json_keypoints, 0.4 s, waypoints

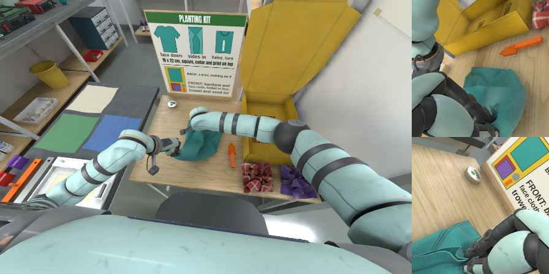R 489 113 880, 0 -1 -100, 92 39 -1, 0, tips 13 32 106, 19 42 106, 3 40 105. L 315 161 939, 1 0 -100, -77 64 -1, 0, tips 13 -28 106, 17 -41 105, 4 -41 105. Base. Head 7 55. Camera 85 10 1453, 53 6 -85, 12 -99 0
{"right": {"points": [489.6, 114.5, 1000.1, 480.0, 108.9, 880.2, 498.4, 116.6, 880.0], "thumb": [12.5, 31.6, 105.6], "index": [19.2, 42.1, 105.6], "middle": [3.3, 40.1, 105.1]}, "left": {"points": [313.3, 161.6, 1059.2, 306.9, 167.7, 939.1, 322.5, 154.9, 939.3], "thumb": [12.6, -28.2, 105.6], "index": [17.4, -40.6, 104.9], "middle": [3.6, -41.3, 105.3]}, "base": [0.0, 0.0, 0.000], "head": [0.116, 0.968]}

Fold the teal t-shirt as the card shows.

{"right": {"points": [495.6, 104.8, 1000.7, 486.3, 103.6, 880.7, 504.3, 112.2, 880.9], "thumb": [14.4, 47.9, 99.9], "index": [16.5, 30.9, 100.7], "middle": [3.7, 36.3, 103.1]}, "left": {"points": [312.2, 164.3, 1054.3, 305.8, 170.4, 934.2, 321.2, 157.7, 934.4], "thumb": [13.2, -39.6, 102.3], "index": [17.3, -35.1, 103.0], "middle": [3.9, -39.2, 103.9]}, "base": [-0.1, -0.1, 0.000]}
